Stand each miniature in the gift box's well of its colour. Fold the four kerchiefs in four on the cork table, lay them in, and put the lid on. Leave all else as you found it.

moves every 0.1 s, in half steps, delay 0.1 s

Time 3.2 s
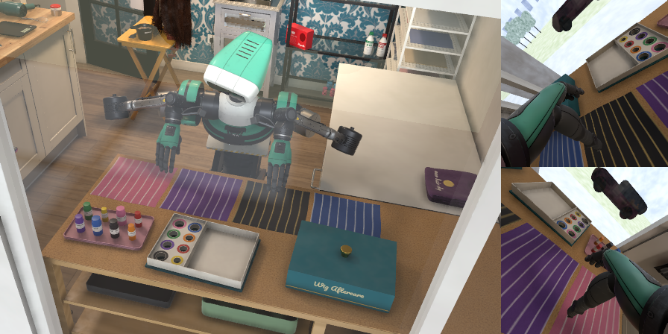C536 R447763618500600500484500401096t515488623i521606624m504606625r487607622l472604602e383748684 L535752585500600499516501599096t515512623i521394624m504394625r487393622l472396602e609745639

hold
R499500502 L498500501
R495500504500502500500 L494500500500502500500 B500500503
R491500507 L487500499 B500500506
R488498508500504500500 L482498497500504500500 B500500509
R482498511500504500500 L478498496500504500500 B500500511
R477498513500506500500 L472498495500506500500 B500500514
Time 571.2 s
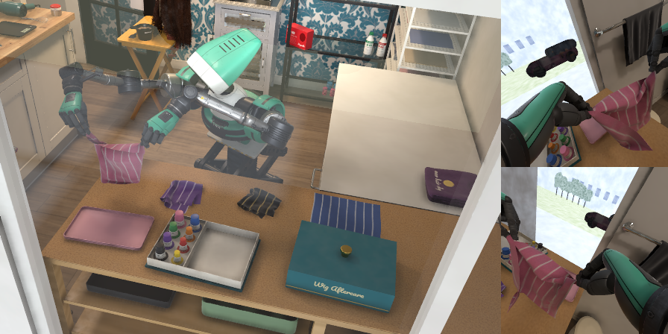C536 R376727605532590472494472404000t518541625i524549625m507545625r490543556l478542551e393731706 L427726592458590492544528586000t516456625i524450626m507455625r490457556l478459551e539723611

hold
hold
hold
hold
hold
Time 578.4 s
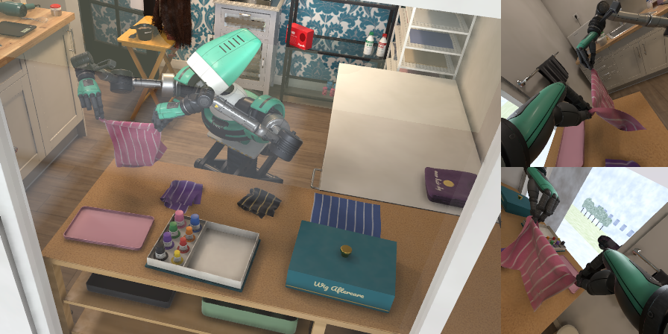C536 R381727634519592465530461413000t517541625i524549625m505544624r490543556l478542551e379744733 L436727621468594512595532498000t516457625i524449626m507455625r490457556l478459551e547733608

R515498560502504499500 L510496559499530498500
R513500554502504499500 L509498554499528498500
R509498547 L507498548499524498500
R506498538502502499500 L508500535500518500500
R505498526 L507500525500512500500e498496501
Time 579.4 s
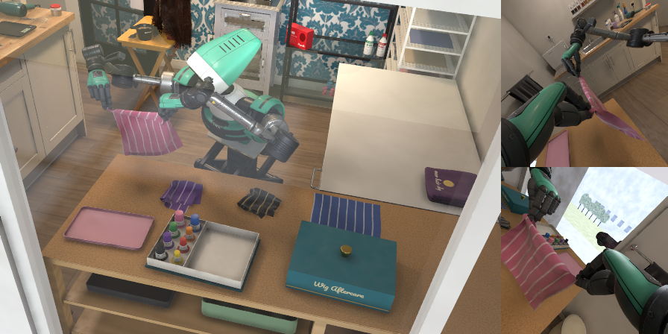C536 R384727650518592466526462411000t518542625i524549625m504543624r490543556l478542551e377747750 L439727637473595519591531472000t516457625i524449626m507455625r490457556l478459551e544734608

hold
hold
hold
hold
hold
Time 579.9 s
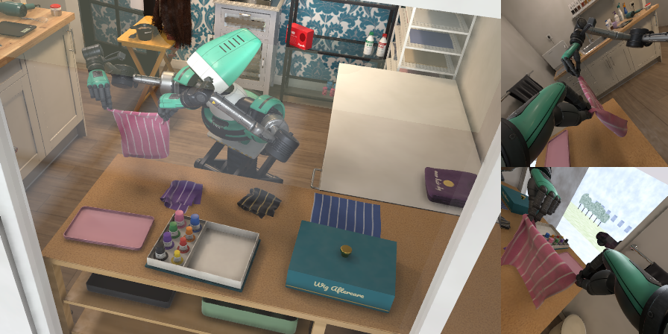C536 R384727650517592466526462411000t518542625i524549625m504543624r490543556l478542551e377746750 L439727637473595519591531472000t516457625i524449626m507455625r490457556l478459551e544734608

hold
hold
hold
hold
hold
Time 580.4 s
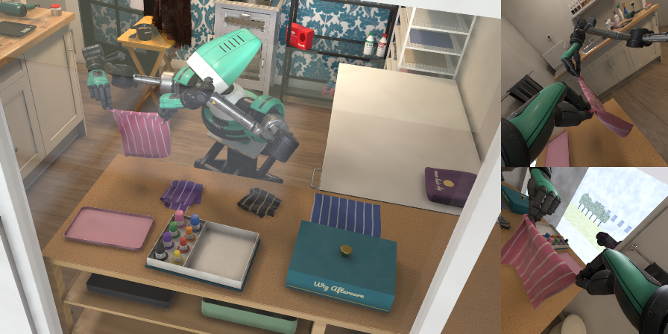C536 R384727650517592466526462411000t518542625i524549625m504543624r490543556l478542551e377746750 L439727637473595519591531472000t516457625i524449626m507455625r490457556l478459551e544734608

hold
hold
hold
hold
hold
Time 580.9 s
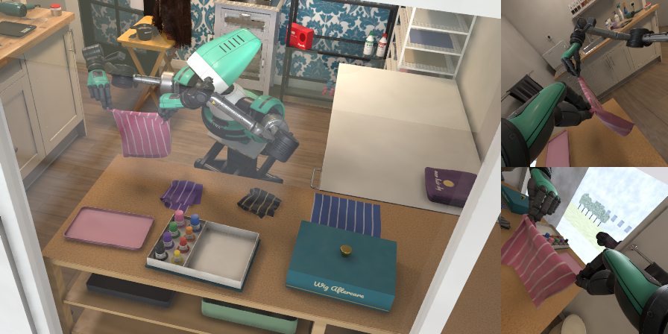C536 R384727650517592466526462411000t518542625i524549625m504543624r490543556l478542551e377746750 L439727637473595519591531472000t516457625i524449626m507455625r490457556l478459551e544734608

hold
hold
hold
hold
hold
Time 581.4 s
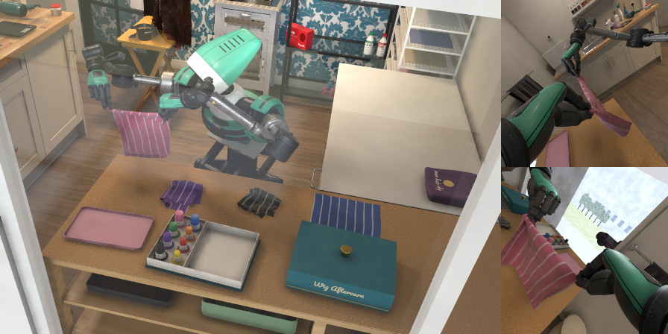C536 R384727650517592466526462411000t518542625i524549625m504543624r490543556l478542551e377746750 L439727637473595519591531472000t516457625i524449626m507455625r490457556l478459551e544734608

hold
hold
hold
hold
hold
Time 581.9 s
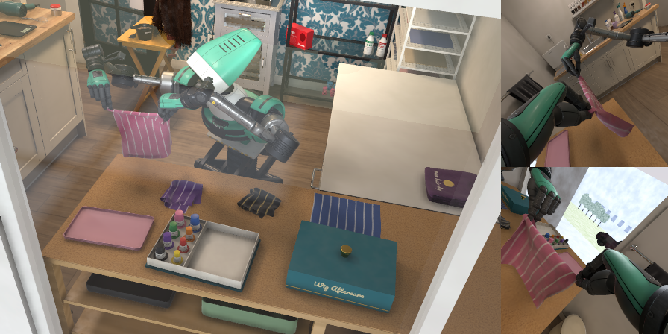C536 R384727650517592466526462411000t518542625i524549625m504543624r490543556l478542551e377746750 L439727637473595519591531472000t516457625i524449626m507455625r490457556l478459551e544734608

hold
hold
hold
hold
hold
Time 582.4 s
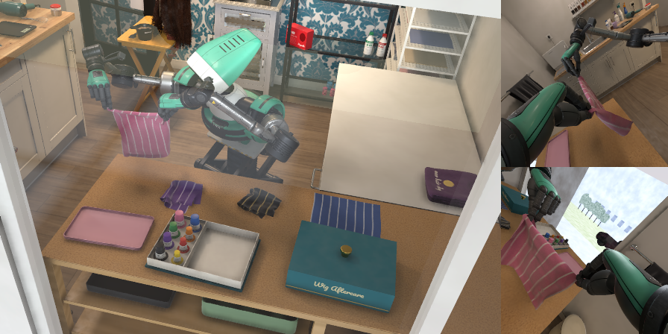C536 R384727650517592466526462411000t518542625i524549625m504543624r490543556l478542551e377746750 L439727637473595519591531472000t516457625i524449626m507455625r490457556l478459551e544734608

hold
hold
hold
hold
hold
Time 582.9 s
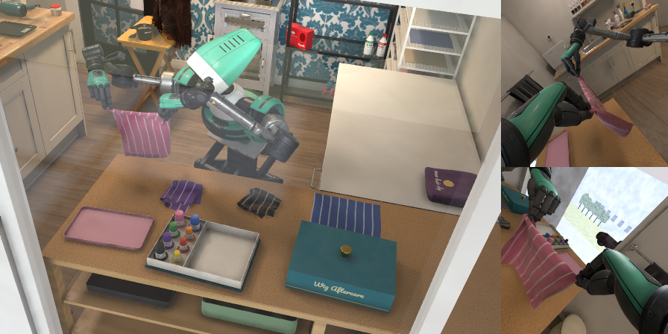C536 R384727650517592466526462411000t518542625i524549625m504543624r490543556l478542551e377746750 L439727637473595519591531472000t516457625i524449626m507455625r490457556l478459551e544734608

hold
hold
hold
hold
hold
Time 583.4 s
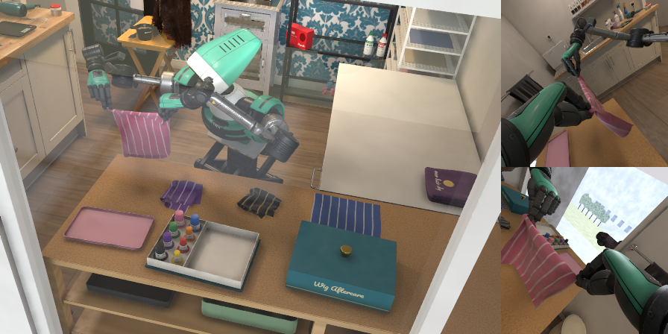C536 R384727650517592466526462411000t518542625i524549625m504543624r490543556l478542551e377746750 L439727637473595519591531472000t516457625i524449626m507455625r490457556l478459551e544734608

hold
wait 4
R500512500502502501500 L500512500499496498500
R501526496 L499526498499490496500
R499542490504500501500 L500542492498486494500
R498550484504500501500e500508506 L498550486498484494500
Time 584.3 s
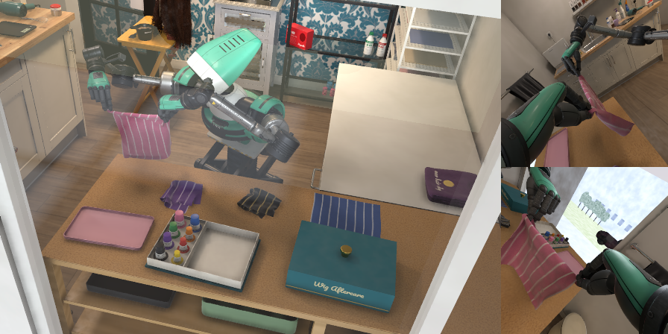C536 R384730650517593467525463411000t518542625i524549625m504543624r490543556l478542551e377747751 L439729636474595518592530474000t516457625i524449626m507455625r490457556l478459551e545734608

R495552474507500502500 L493552475498484494500
R493546467507502504500 L491548467498486494500
R491542461507502504500 L492542463496488495500
R491542459505502505500 L491542461496488495500
R493542460505502503500 L491542461497490497500e506504500
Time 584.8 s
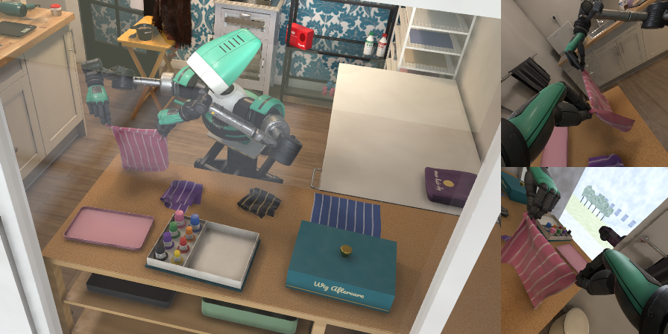C536 R382742643515595472526469408000t518542625i524549625m504543624r490543556l478542551e377749748 L437741630477596513596525486000t516457625i524449626m507455625r490457556l478459551e547737607

R491542461505502503500 L489544461497490497500e502506499
R491544459505502503500 L491542461497490497500e502506499
R491542459505502505500 L491544461496488495500e499510498
R491544459505502505500 L491542461496488495500
R491542461505502505500 L489544461496490495500
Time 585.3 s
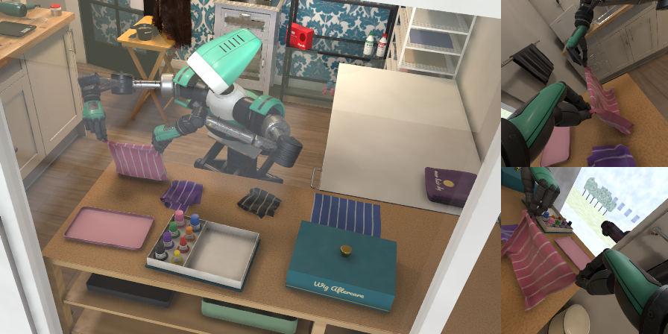C536 R380753633512596476525474407000t518542625i524549625m504543624r490543556l478542551e377751740 L435752620479597509598521494000t516457625i524449626m507455625r490457556l478459551e548739607

R491542459505502505500 L489544461497490497500
R491542459 L491542461497490497500
R491542459503502503500 L491542461497490497500
R491542461505502505500 L489542461496490495500
R491540461505502505500 L489542461496490495500
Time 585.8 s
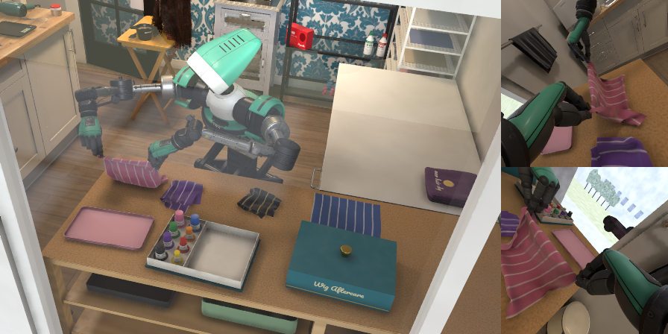C536 R378764623509598480525479405000t518542625i524549625m504543624r490543556l478542551e379753731 L432763610482598505598517502000t516457625i524449626m507455625r490457556l478459551e547743606

R491542461505502505500 L492544463496490495500
R491544459505502503500 L491544461497488497500
R493542458505502503500 L489542461497488497500e489502499
R491542459505502505500 L489544461496490495500
R491542461505502505500 L491540461495490495500
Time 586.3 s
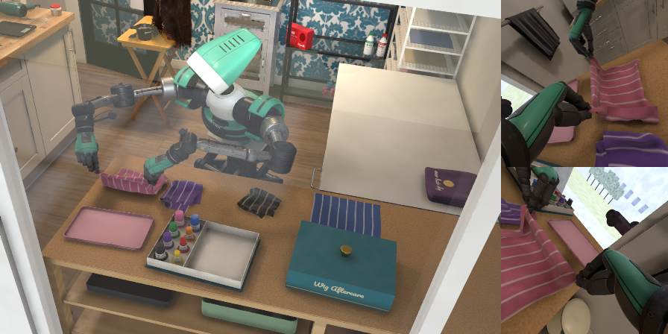C536 R375775613506599486524485404000t518542625i524549625m504543624r490543556l478542551e382755721 L430775600486599502598514511000t516457625i524449626m507455625r490457556l478459551e544745606

R491542459505502505500 L491542461496488495500
R490538457 L491540459497488497500
R490530457503502503500 L489532461499492496500
R489522461501502502500 L491524461499494498500
R493512469 L493514469499494498500
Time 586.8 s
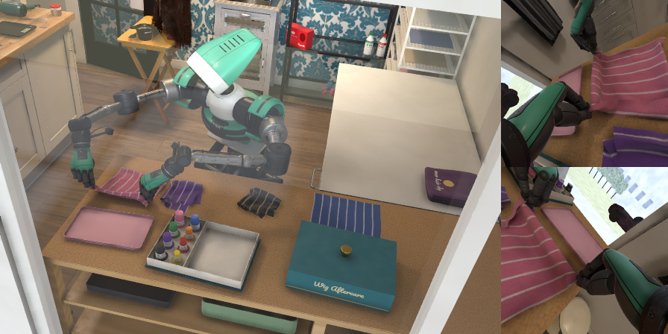C536 R373785603503599490523490403000t518542625i524549625m504543624r490543556l478542551e388756708 L427785589490600498598510519000t516457625i524449626m507456625r490457556l478459551e540747605

R494508479 L496508478
R497502488 L497502490
R499500496 L499500496
hold
hold
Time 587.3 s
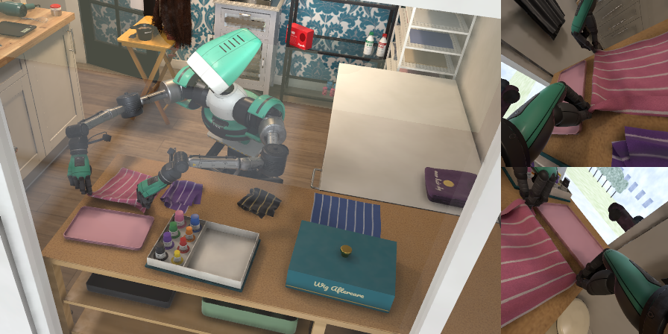C536 R371787598503599490523489403000t518542625i524549625m504543624r490543556l478542551e393755702 L426787584491600498597509522000t516457625i524449626m507456625r490457556l478459551e537748605

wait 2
R495500504500502500500 L496500501
R491500505498506501500 L490500501
R483502507498508501500 L482502503
R481504507498510499500 L478504504
R477504508496512499500e486500518 L476504503
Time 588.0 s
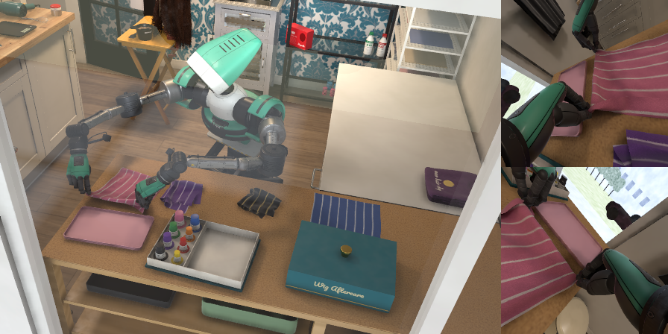C536 R370787598502599489519489403000t518542625i524549625m504543624r490543556l478542551e392756704 L424787584491600498597509522000t517457625i524449626m507456625r490457556l478459551e535748605

R479504508496512499500e485500521 L478504502
R483502507498510501500 L482502503
R491504505498506501500 L488502501
R496500501
hold
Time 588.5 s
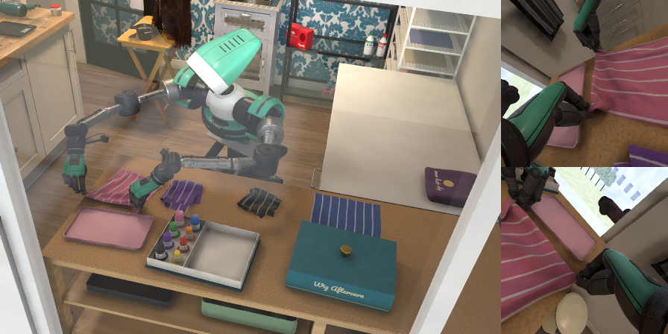C536 R365789600501599486511486402000t518542625i524549625m504543624r490543556l478542551e389756707 L419788585491600498597509522000t516457625i524449626m507456625r490457556l478459551e530749606

hold
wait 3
Rt499512495i499497499m502503499r500499502l500499501 Lt500488495i499506497m499500498r500501502l500501501
Rt498492499i501514502m502518502r500499504l501498506 Lt499508499i501490500m501483501r500501503l501501503
Rt497480499i501522500m502531503r501497507l501498505 Lt499520499i501479499m500474501r500502508l501502507
Rt498476500i501523499m501526502r500498507l501499507 Lt498525500i500478500m500478502r500501505l500501505
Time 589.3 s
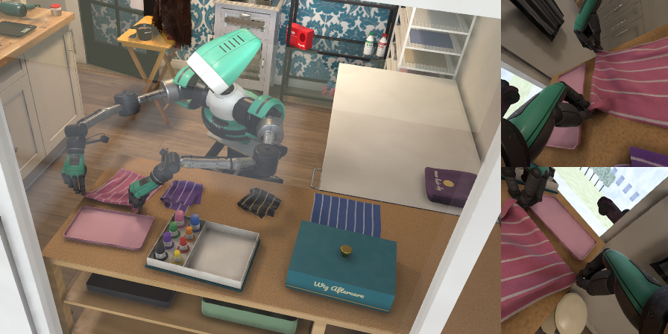C536 R365789600501599486511486402000t517541624i524552626m506548623r490542558l478540553e389756708 L419788585491600498597509522000t517456624i525446626m507452624r490458558l478459552e530749606

Rt499483500i499515498m500515499r500499505 Lt499519500i499485499m499485500
Rt500493500i499507499m500504499r500500502l500500502 Lt499509500i499495500r500500502l500500502
Rt500499500r500500502l500500501 Lt500502500
Rr500500501 Lr500500502
Lr500500502l501500501
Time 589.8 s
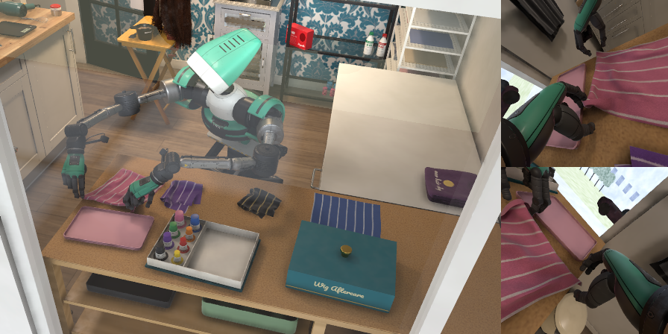C536 R365789600501599486511486402040t515519624i524574626m507574625r490540566l479539559e389756708 L419788585491600498597509522040t515481624i524425626m506426625r490460565l478461559e530749606

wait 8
R501490502498502499500 L501486502
R501478502496504499500 L501474502
R502468506491506498500 L503462510499502498500e501478502
R505462511491508498500 L505462519501508496500
R507466519498510499500 L505468526500518492500
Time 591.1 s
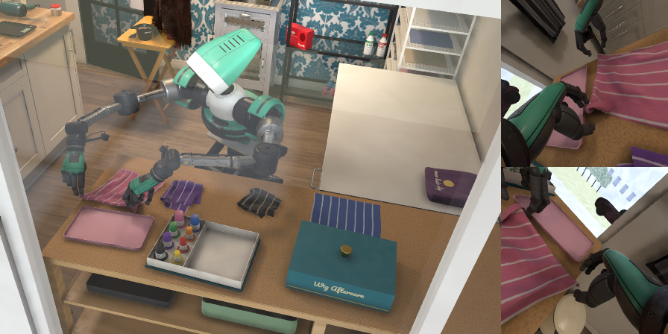C536 R365785600501599483508483402040t515519624i524575626m507574625r490540566l479539560e387756710 L419784585492600498597509521040t515481624i524425626m506426625r490460566l479461559e530747606

R510472522504514501500 L504482528501526487500
R514480527512514499500 L504488530500530485500
R515482531514516498500 L505490534500530485500
R516484535516516500500 L508490535500530485500
R518482534515514500500 L506490538500530485500
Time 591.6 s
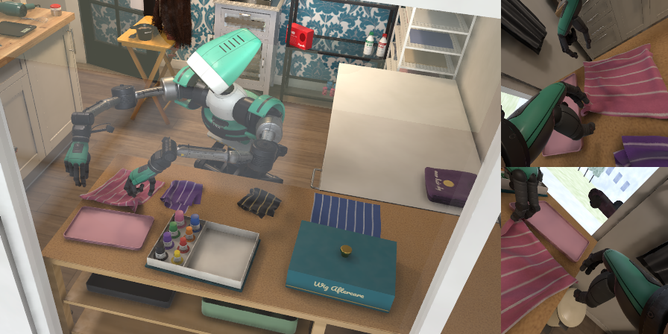C536 R367779606500599487497487401040t515519624i524575626m507574625r490540566l479539560e384753716 L421779592501600499600499501040t515481624i524425626m506426625r490460566l479461559e526744606

R515486531514512498500 L507492533500528485500
R514488527512512499500 L504494530501526487500
R510492520510510499500 L504496524500518492500
R506492515508506500500 L503496518500512494500
R504494507 Le494490502
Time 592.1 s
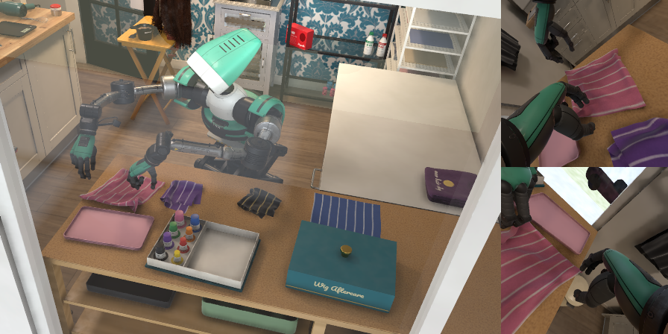C536 R371776613500600498485498401040t515519624i524575626m507574625r490540566l479539560e382749720 L423778600512599497597488479040t515481624i524425626m506426625r490460566l479461559e521743607

L501498504499504498500
hold
L500498500500500500500
hold
R501500502 L504504505499502498500
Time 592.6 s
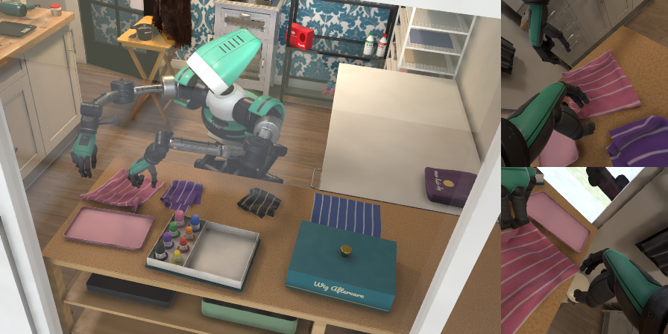C536 R371775614500600500485500401040t515519624i524575626m507574625r490540566l479539560e382749720 L423778601513599496596486476040t515481624i524425626m506426625r490460566l479461559e521742608

L507514517498504492500
L512524530496508485500
L516532541494512479500
L519536545494514477500
L518538543494514479500
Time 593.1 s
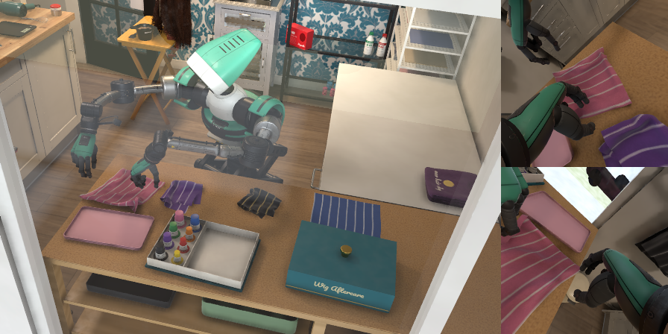C536 R371775615500600500485500401040t515519624i524575626m507574625r490540566l479539560e382749720 L425782606522597493593477472040t515481624i524425626m506426625r490460566l479461559e519742608

L513534532496510485500
L509528516
L504518505
L502508501500500500500
hold
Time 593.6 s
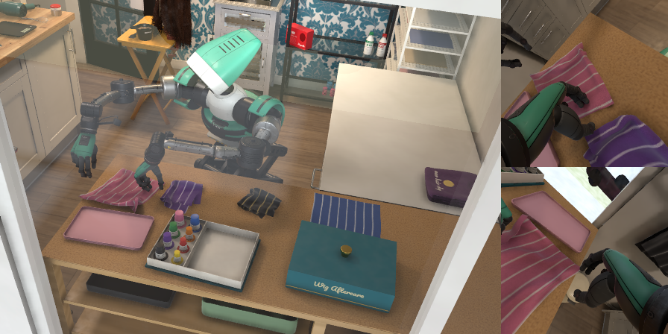C536 R371775615500600500485500401040t515519624i524575626m507574625r490540566l479539560e382749720 L429790612532594488588466466040t515481624i524425626m506426625r490460566l479461559e517744608

hold
hold
L505498496
L513500494
L519500493e520492497
L519500493e518494497
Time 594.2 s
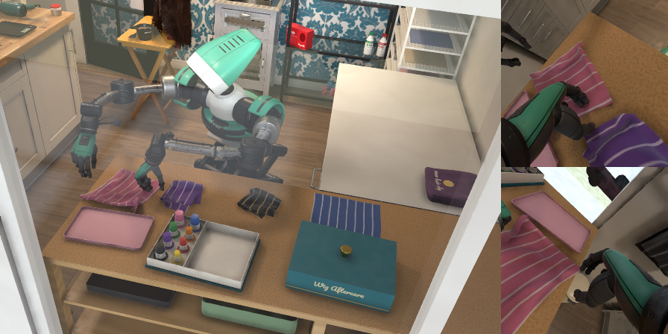C536 R371775615500600500485500401040t515519624i524575626m507574625r490540566l479539560e382749720 L430790612532594488588466466040t515481624i524425626m506426625r490460566l479461559e518744608

L516496491
L517500493
L517500493
L517502493
L511500495m500499501
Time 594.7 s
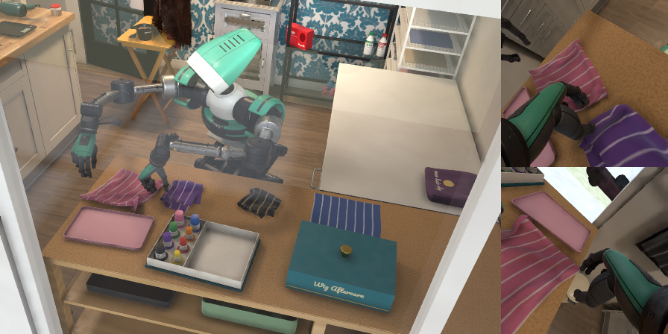C536 R371775615500600500485500401040t515519624i524575626m507574625r490540566l479539560e382749720 L434790610532594488588466466040t515481624i524425626m506426625r490460566l479461559e523743607

hold
hold
hold
hold
L508500498
L513500494
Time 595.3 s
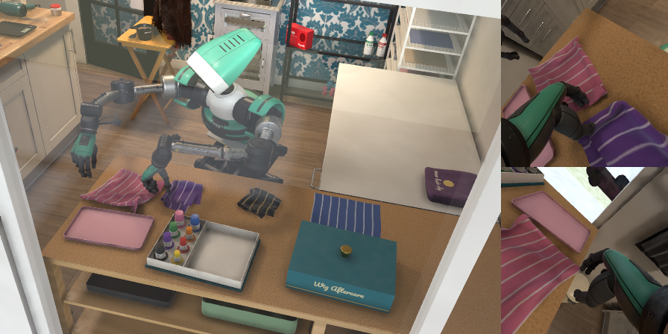C536 R371775615500600500485500401040t515519624i524575626m507574625r490540566l479539560e382749720 L435790609532594488588466466040t515481624i524425626m506425626r490460566l479461559e524744607

L517498493
L515498494
L515500494
L517500493
L517500493
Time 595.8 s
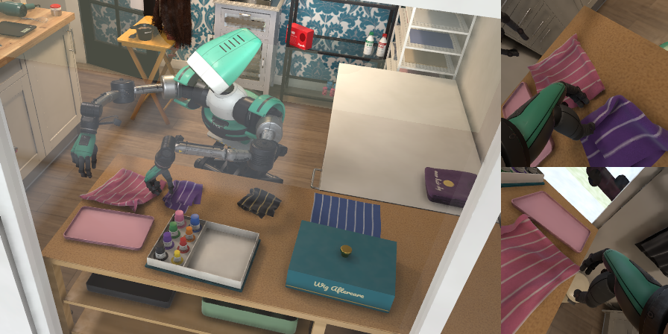C536 R371775615500600500485500401040t515519624i524575626m507574625r490540566l479539560e382749720 L439790608532594488588466466040t515481624i524425626m506425626r490460566l479461559e527744606

L515500494
L509500495
hold
hold
L498488501
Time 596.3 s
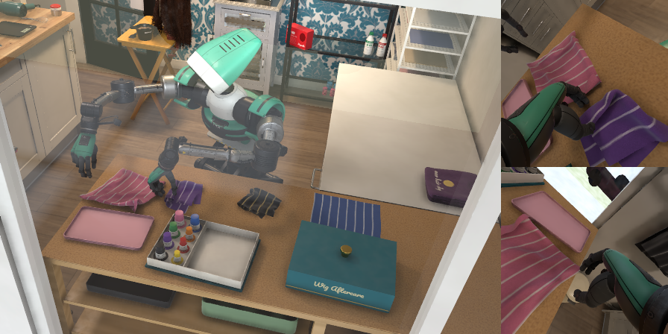C536 R371775615500600500485500401040t515519624i524575626m507574625r490540566l479539560e382749720 L441790606532594488588466466040t515481624i524425626m506425626r490460566l479461559e530744606

L492478502
L476476504
L461484509
L449490512e449488510
L447496513e449490512
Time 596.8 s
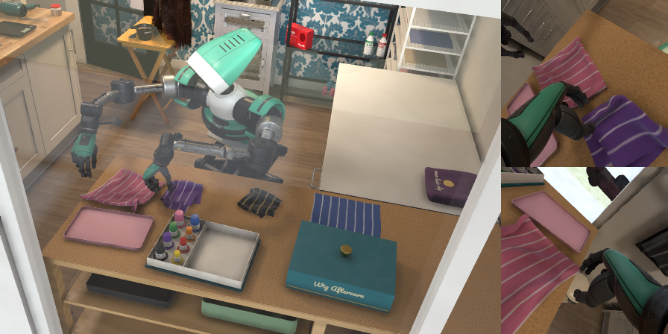C536 R371775615500600500485500401040t515519624i524575626m507574625r490540566l479539560e382749720 L436786607532594488588466466040t515481624i524425626m506425626r490460566l479461559e525743607

L457506510e457496510
L469516507
L482520503
L494518502
L506510498
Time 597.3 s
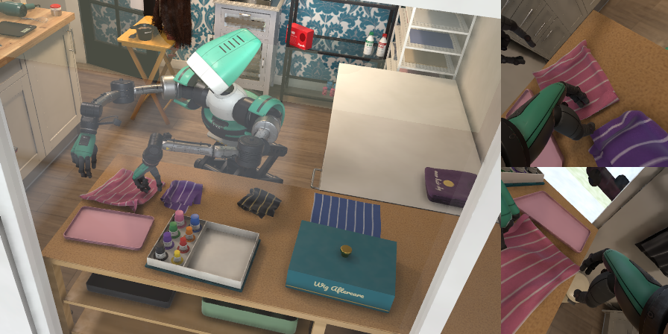C536 R371775614500600500485500401040t515519624i524575626m507574625r490540566l479539560e382749720 L427789609532594488588466466040t515481624i524425626m506425626r490460566l479461559e516743609

L512504497
L515500494
L515500494
L515498494
L513498496
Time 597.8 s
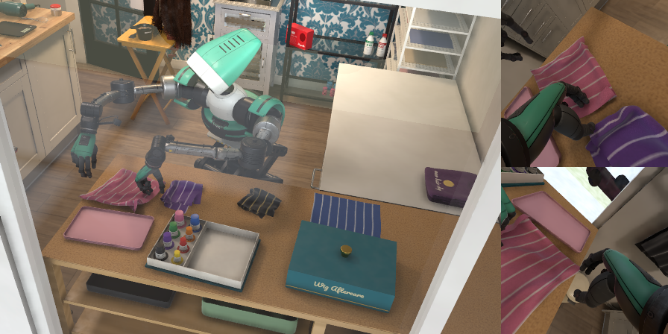C536 R371775615500600500485500401040t515519624i524575626m507574625r490540566l479539560e382749720 L430790608532594488588466466040t515481624i524425626m506425626r490460566l479461559e518744608

L515498496
L515498494
L515500494
L513500494
L513500494
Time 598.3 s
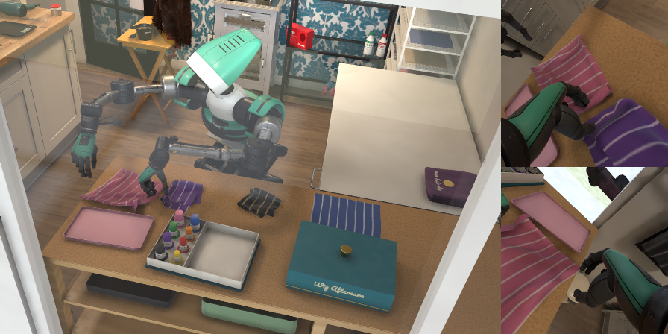C536 R371775615500600500485500401040t515519624i524575626m507574625r490540566l479539560e382749720 L434790606532594488588466466040t515481624i524425626m506425626r490460566l479461559e522744607

L513498496
hold
L504498499
hold
hold
hold
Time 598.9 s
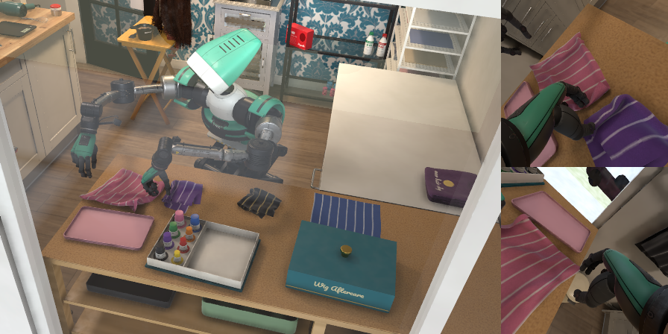C536 R371775615500600500485500401040t515519624i524575626m507574625r490540566l479539560e382749720 L436790606532594488588466466040t515481624i524425626m506425626r490460566l479461559e524744607

hold
L506500498
L510500497
L513500494
L512500497
L512500497
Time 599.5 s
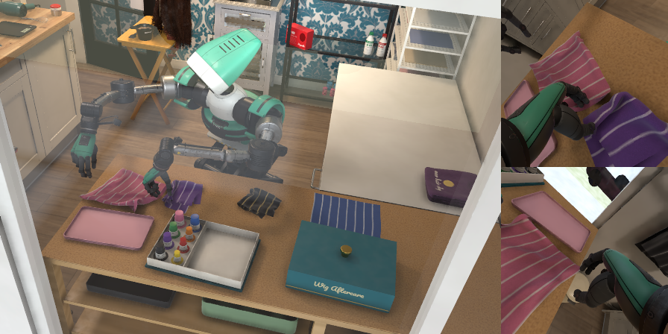C536 R371775615500600500485500401040t515519624i524575626m507574625r490540566l479539560e382749720 L437790605532594488588466466040t515481624i524425626m506425626r490460566l479461559e525744606

L512498497
L513498494
L511500495
L507500496
L504500499
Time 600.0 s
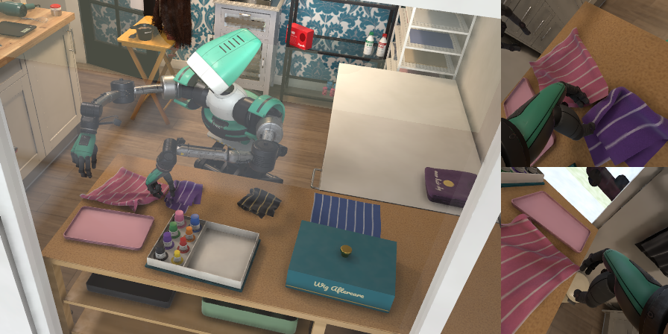C536 R371775615500600500485500401040t515519624i524575626m507574625r490540566l479539560e382749720 L440790604532594488588466466040t515481624i524425626m506425626r490460566l479461559e528745606

hold
Li499501499
hold
hold
hold
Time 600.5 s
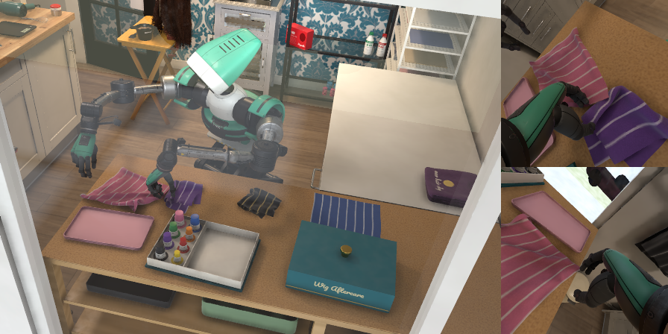C536 R371775615500600500485500401040t515519624i524575626m507574625r490540566l479539560e382749720 L440790604532594488588466466040t515481624i523426625m506425626r490460566l479461559e528745606

L498488501
L496476499i501500501e490484503
L482472497e481480505
L468478490
L455488486
L452496482
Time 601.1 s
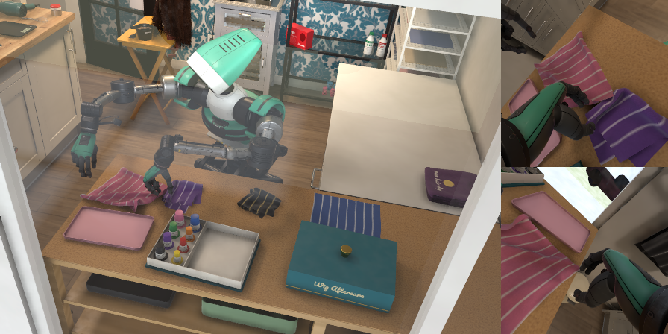C536 R371775615500600500485500401040t515519624i524575626m507574625r490540566l479539560e382749720 L437786603532594488588466466040t515481624i524426626m506425626r490460566l479461559e525742607

L454502484
L461502486
L473504491
L484506494
hold
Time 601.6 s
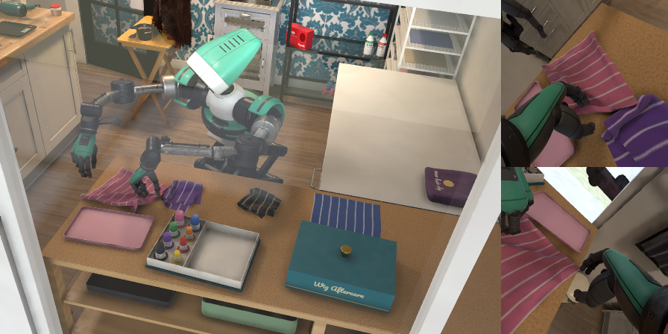C536 R371775615500600500485500401040t515519624i524575626m507574625r490540566l479539560e382749720 L427786599532594488588466466040t515481624i524426626m506425626r490460566l479461559e513743610

hold
hold
L504506499
L507512496
L515514494
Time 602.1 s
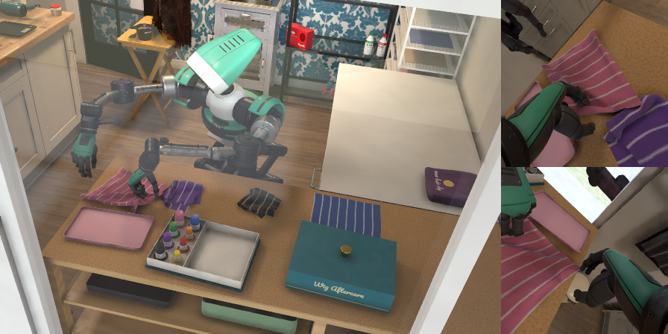C536 R371775615500600500485500401040t515519624i524575626m507574625r490540566l479539560e382749720 L426787598532594488588466466040t515481624i524426626m506425626r490460566l479461559e512743610

L518508491
L522504490
L522502490
L522502490
L522500490
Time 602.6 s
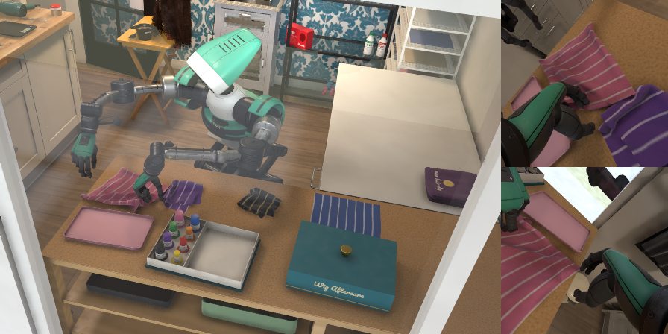C536 R371775615500600500485500401040t515519624i524575626m507574625r490540566l479539560e382749720 L431789596532594488588466466040t515481624i524426626m506425626r490460566l479461559e517744608

L522500488
L522500488e520494497
L520500490
L518498491
L516500491
